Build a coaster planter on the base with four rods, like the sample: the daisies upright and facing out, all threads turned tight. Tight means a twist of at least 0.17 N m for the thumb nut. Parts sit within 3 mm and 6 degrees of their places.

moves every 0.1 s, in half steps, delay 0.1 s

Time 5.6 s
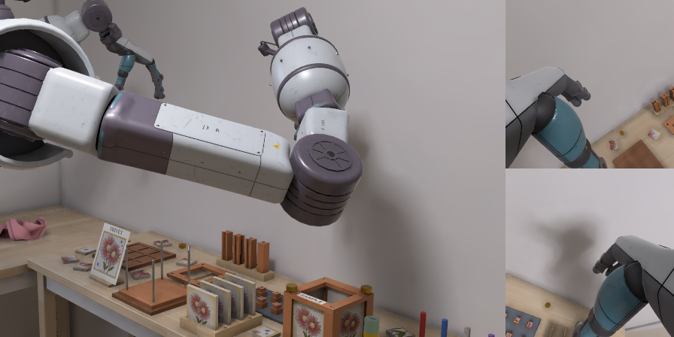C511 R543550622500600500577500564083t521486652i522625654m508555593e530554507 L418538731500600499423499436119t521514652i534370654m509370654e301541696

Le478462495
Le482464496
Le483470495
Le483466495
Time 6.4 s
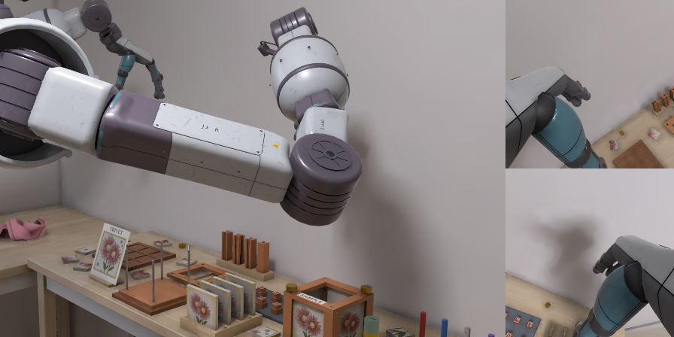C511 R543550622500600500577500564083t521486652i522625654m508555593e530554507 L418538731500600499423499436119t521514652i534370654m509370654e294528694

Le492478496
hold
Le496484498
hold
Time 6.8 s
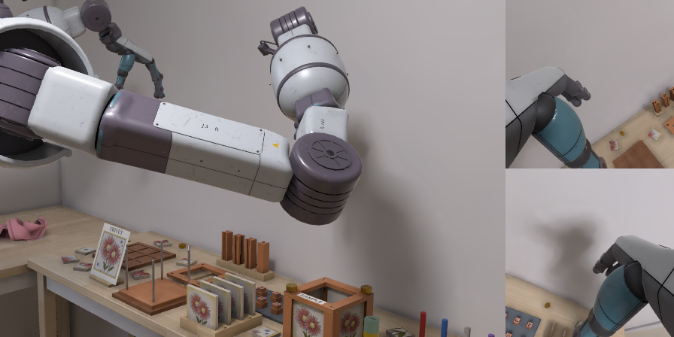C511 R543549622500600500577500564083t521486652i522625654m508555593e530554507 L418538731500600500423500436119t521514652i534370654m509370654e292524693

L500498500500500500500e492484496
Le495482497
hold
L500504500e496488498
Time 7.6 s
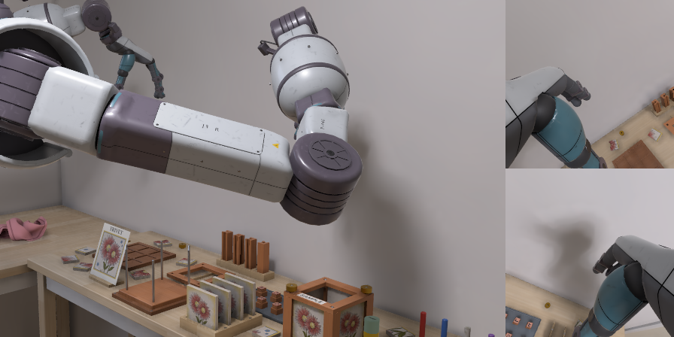C511 R543549622500600500577500564083t521486652i522625654m508555593e530554507 L418538731500600499423499436119t521514652i534370654m509370654e291518692

Le495486497
hold
Le495486497
hold
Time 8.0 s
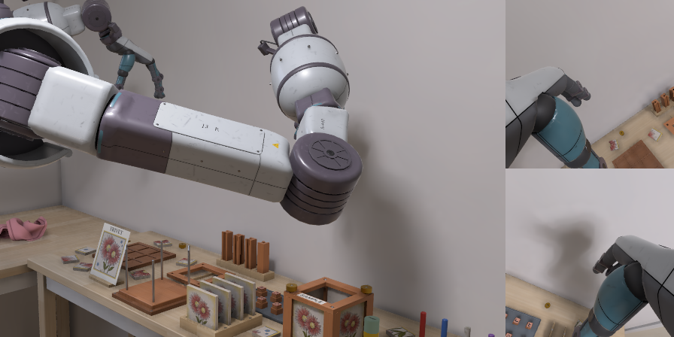C511 R543549622500600500577500564083t521486652i522625654m508555593e530554507 L418537731500600500423500436119t521514652i534370654m509370654e290515691

Le496490498
Le499488498
Le495484497
hold
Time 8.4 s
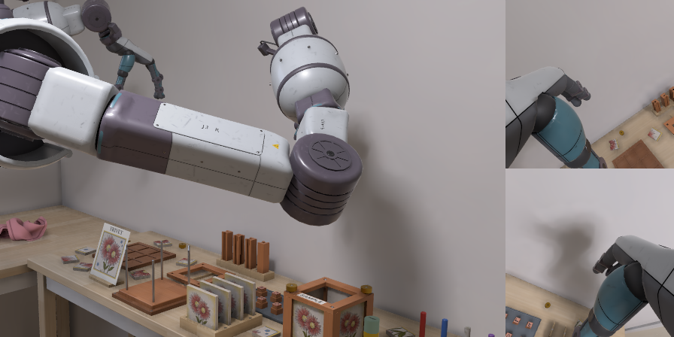C511 R543550622500600500577500564083t521486652i522625654m508555593e530554507 L418538731499600499423499436119t521514652i534370654m509370654e289513691

Le495486497
hold
Le499488498
Le495484497
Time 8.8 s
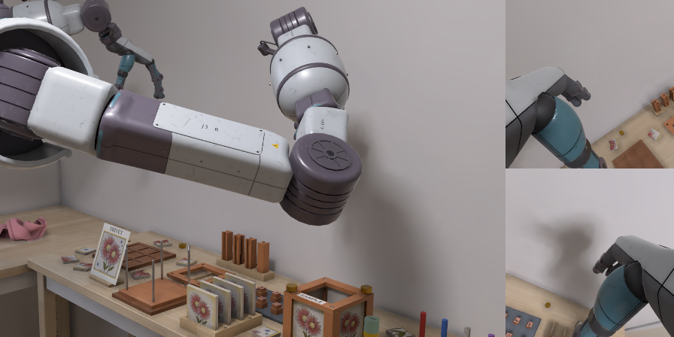C511 R543550622500600500577500564083t521486652i522625654m508555593e530554507 L418538731500600499423499436119t521514652i534370654m509370654e289510690

L502500499
Le495484497
hold
Le495480497
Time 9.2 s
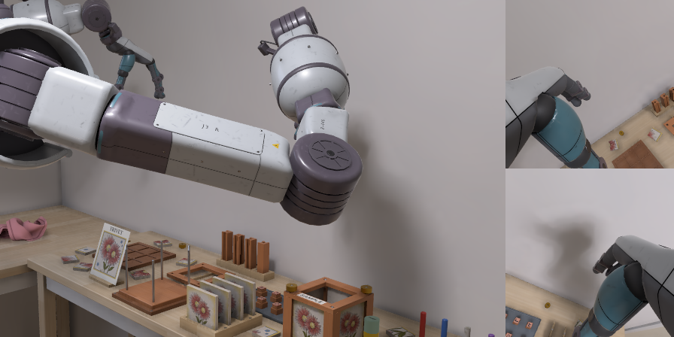C511 R543550622500600500577500564083t521486652i522625654m508555593e530554507 L418538731499600499423499436119t521514652i534370654m509370654e288507690

hold
Le495480497
Le498478497
Le498476497
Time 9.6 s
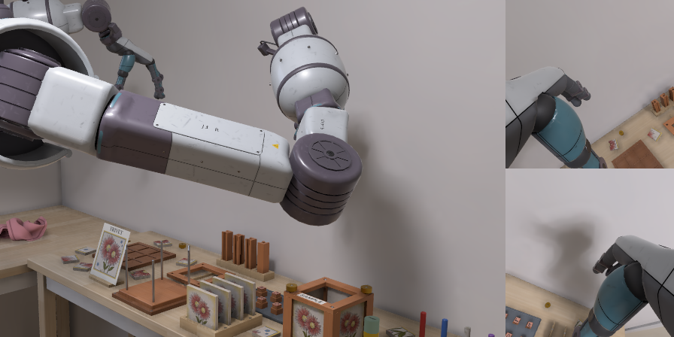C511 R543550622500600500577500564083t521486652i522625654m508555593e530554507 L418538731500600499423499436119t521514652i534370654m509370654e288504689

Le498478497
hold
hold
hold
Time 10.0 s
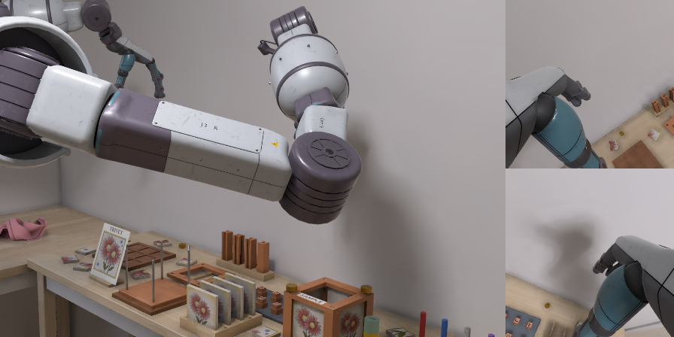C511 R543549622500600500577500564083t521486652i522625654m508555593e529553507 L418537731500600500423500436119t521514652i534370654m509370654e287499688

hold
hold
hold
Re509488495
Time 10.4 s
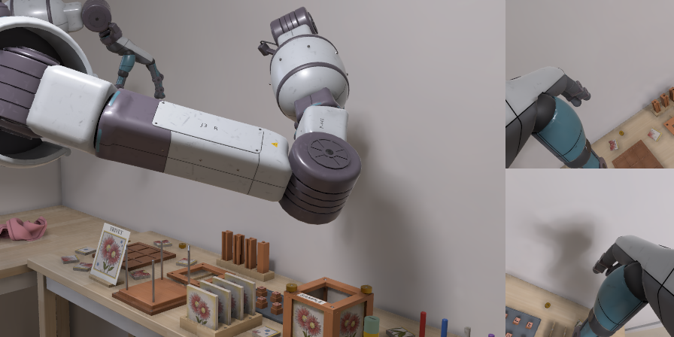C511 R543550622500600500577500564083t521486652i522625654m508555593e529554507 L418538731500600499423499436119t521514652i534370654m509370654e287499688

Re514464482 L500500500e500498500
Re516446472
Re511434469
Re509438470
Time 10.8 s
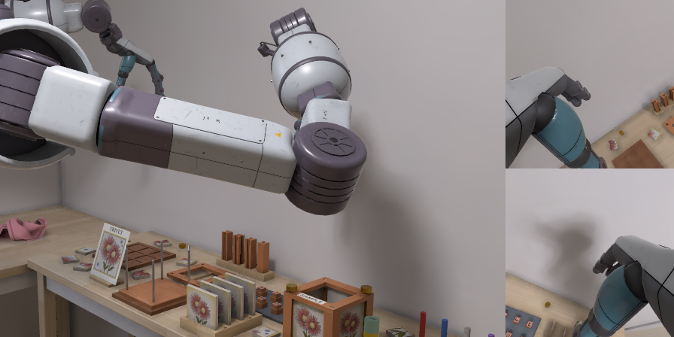C511 R543549622500600500577500564083t521486652i522625654m508555593e532547503 L418538731500600500423500436119t521514652i534370654m509370654e287500688

R500500500500500500500e508438471
Re506440475
Re504440476
Re503442478
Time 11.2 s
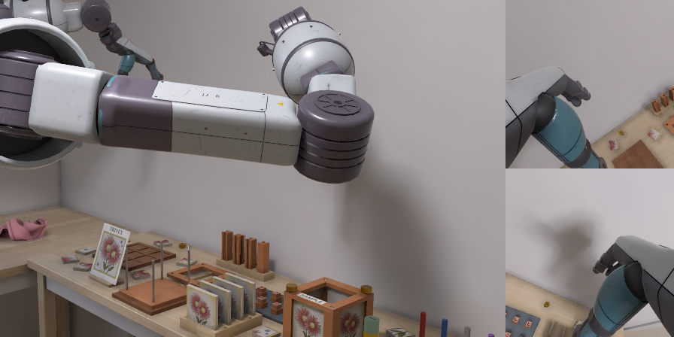C511 R543550622500600499577500564083t521486652i522625654m508555593e533534497 L418538731500600499423499436119t521514652i534370654m509370654e287499688

Re501442479
Re498442481
Re498442484
Re496442485
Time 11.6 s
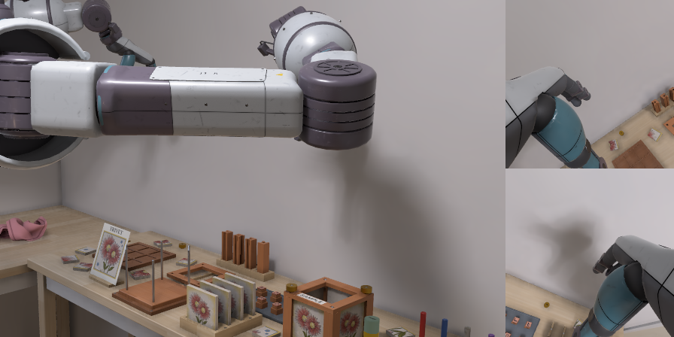C511 R543550622500600499577500564083t521486652i522625654m508555593e534521493 L418538731500600499423499436119t521514652i534370654m509370654e287499688

Re494444487
R500496500e493442488
Re493442491
Re492444493
